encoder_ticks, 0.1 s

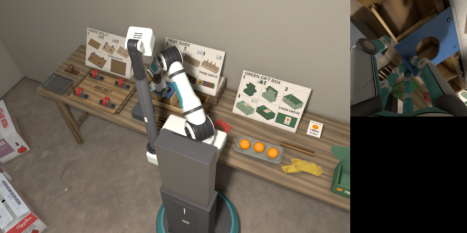R joints -52 44 98 -15 32 151, 441 440 151, 17 0 -99, 6 -100 1, 49, tips 0 -70 147, 11 -4 148, 10 10 148, -10 10 148, -8 -5 146. Torso joints 824. Base. Camera -729 -339 1653, 54 32 -78, 44 -90 -7
1451,2551,3165,1879,2417,3771,49,0,-70,147,11,-4,148,10,10,148,-10,10,148,-8,-5,146,824,0,0,2048

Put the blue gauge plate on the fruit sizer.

1445,2560,3169,1846,2403,3806,35,0,-70,147,0,0,141,3,5,144,-2,5,144,5,-1,138,824,0,0,2048
